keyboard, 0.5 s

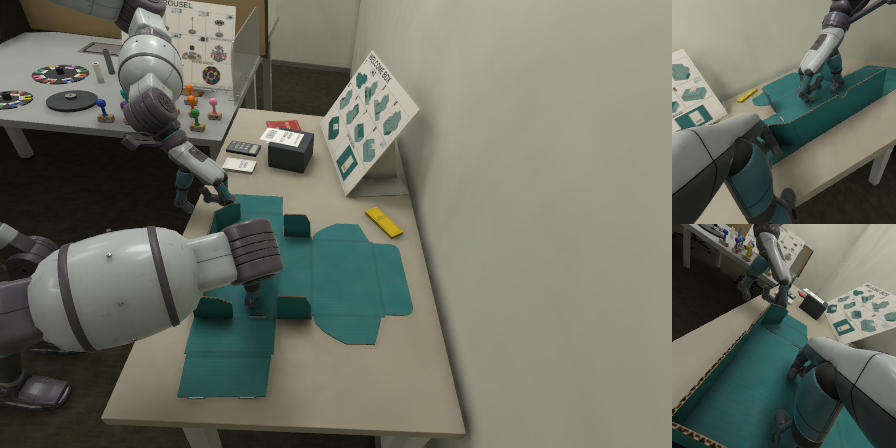R -98 628 491, 0 100 1, 3 -1 100, 33, tips 23 22 136, 24 95 138, 9 54 93. L -252 616 683, -1 98 -20, -100 0 9, 35, tips 23 -20 139, 23 -97 143, 9 -54 93. Base. Camera 1384, 7 67 74, 99 -11 0

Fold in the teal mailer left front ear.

L> d39 r9 s37 z6 thumb -1 2 4 index -1 -3 5
